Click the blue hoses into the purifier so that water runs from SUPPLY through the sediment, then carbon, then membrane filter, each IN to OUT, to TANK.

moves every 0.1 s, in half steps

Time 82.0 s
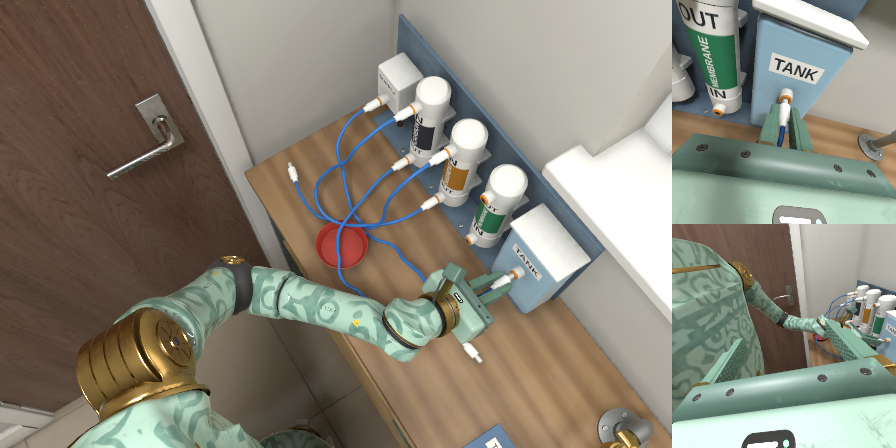C567 R522685229439506579579498561110e533720128 L555744320579541545552494414014e443734317

hold
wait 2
L510498507
L517498511
L522498515
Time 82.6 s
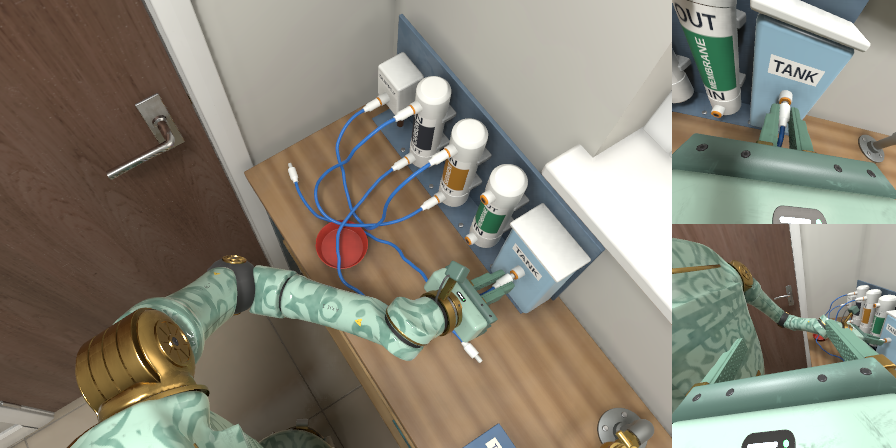C567 R522685229439506579579498561110e533720128 L556744320579541545552494415014e444733317

L523498517
L524498518
L527498518
hold
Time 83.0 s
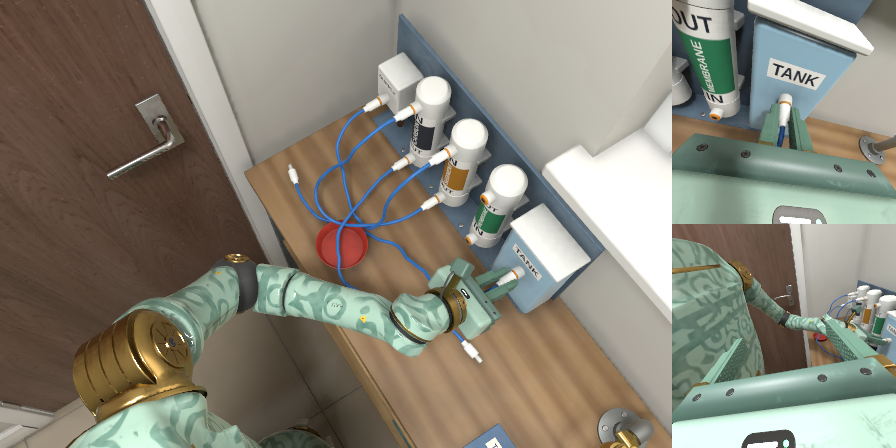C567 R522685228439506579579498561110e533720128 L557744321579542545552494415014e446733317

L522500515
L513500510
L501500504
L497500500
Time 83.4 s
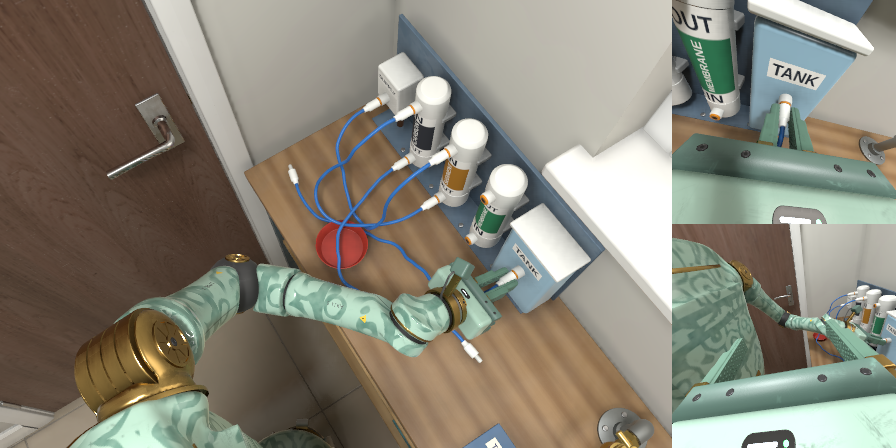C567 R522685229439506579579498561110e533720128 L557744321579541545552494415014e445733317

L494498497
hold
hold
hold
L499498499
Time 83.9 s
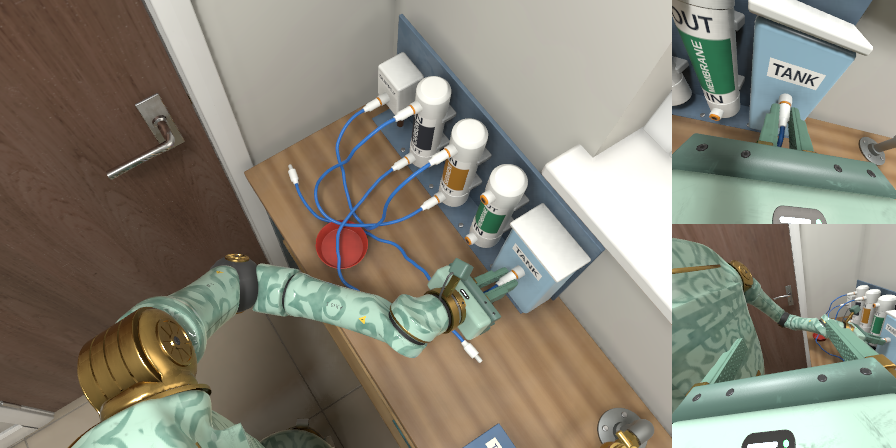C567 R523685229439506579579498561110e533720128 L557744321579541545552494415014e445733317

hold
hold
hold
L499498499
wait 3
L499498499500500500540
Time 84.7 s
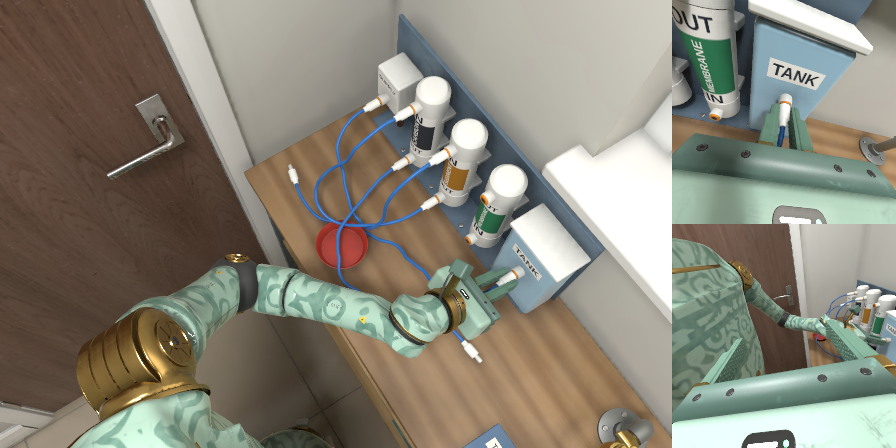C567 R523685229439506579579498561110e533720128 L557744321579541545552494415014e445733317

L499498499500500500540
L500498500500500500539
L499500501
L494498497
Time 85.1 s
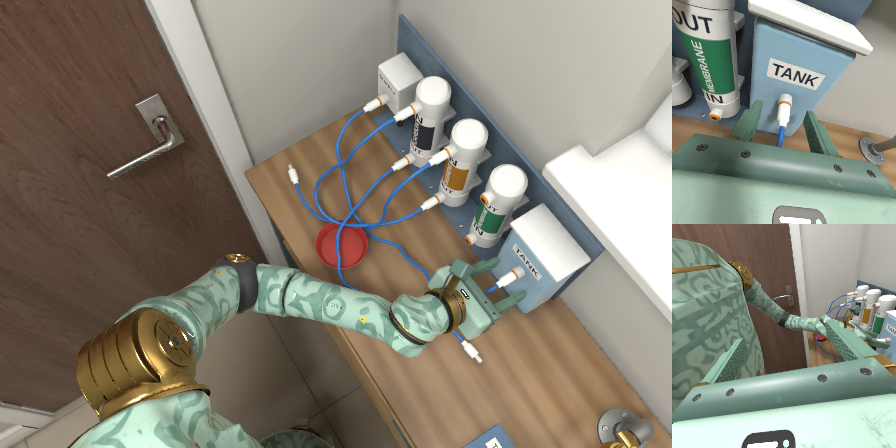C567 R523685229439506579579498561110e533720128 L557744321579541545552494415058e445733317

L477490486504504501500
L460484475509508505500
L456486468514516508500
L461490468516524510500
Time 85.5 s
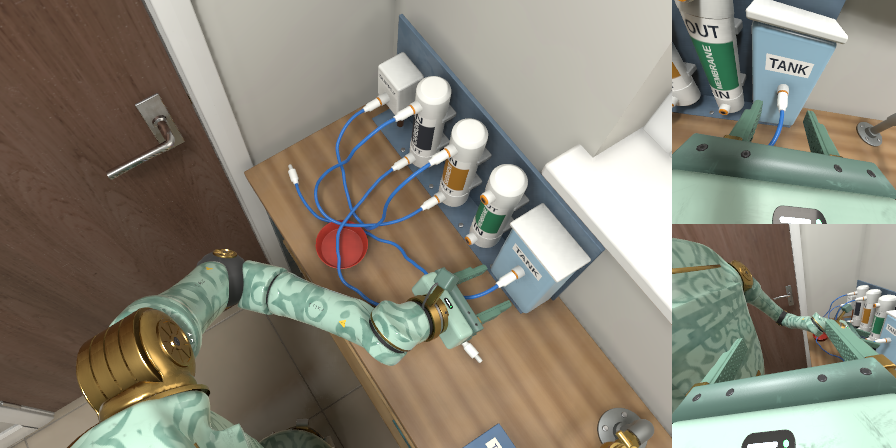C567 R522685229439506579579498561110e533720128 L550741316581541542544503410058e440732319

L470496471517530511500
L475502474517532508500
L481506476516532507500
L485510478513534507500
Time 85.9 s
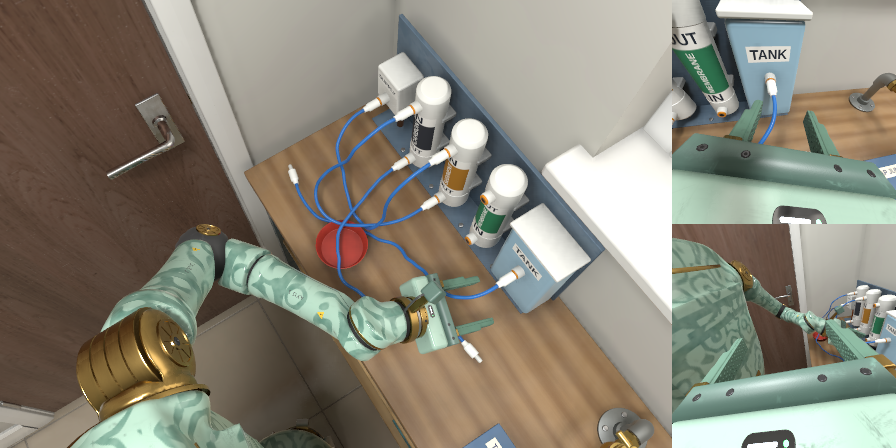C567 R522685229439506579579498561110e533720128 L545742311587542528523516404058e433726327

L490512479510536507500
L491514478507536507500
L493518479504536507500
L494522480503538506500
